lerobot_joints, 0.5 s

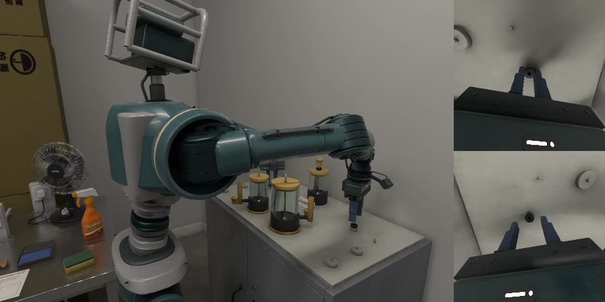R joints 95 20 -121 56 -69 69 103, 599 -185 69, 0 0 -100, -95 -32 0, 46. L joints 88 28 -112 56 -78 70 -91, 598 256 38, 1 0 -100, 89 -45 1, 19. Torso joints 483. Base. Camera -146 -695 487, 46 86 -23, 88 -48 -2
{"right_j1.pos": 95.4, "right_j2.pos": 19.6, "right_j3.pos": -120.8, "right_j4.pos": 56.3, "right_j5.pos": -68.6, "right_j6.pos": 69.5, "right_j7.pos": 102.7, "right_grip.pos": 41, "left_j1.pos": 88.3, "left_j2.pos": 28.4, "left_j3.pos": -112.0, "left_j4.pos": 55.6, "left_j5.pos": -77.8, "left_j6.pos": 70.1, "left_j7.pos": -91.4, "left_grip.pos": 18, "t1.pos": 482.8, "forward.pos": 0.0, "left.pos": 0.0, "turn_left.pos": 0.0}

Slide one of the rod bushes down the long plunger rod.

{"right_j1.pos": 93.6, "right_j2.pos": 18.8, "right_j3.pos": -120.9, "right_j4.pos": 55.0, "right_j5.pos": -69.1, "right_j6.pos": 68.1, "right_j7.pos": 102.5, "right_grip.pos": 30, "left_j1.pos": 88.3, "left_j2.pos": 28.3, "left_j3.pos": -112.0, "left_j4.pos": 55.4, "left_j5.pos": -77.8, "left_j6.pos": 70.1, "left_j7.pos": -91.5, "left_grip.pos": 0, "t1.pos": 482.8, "forward.pos": -0.1, "left.pos": -0.1, "turn_left.pos": 0.0}
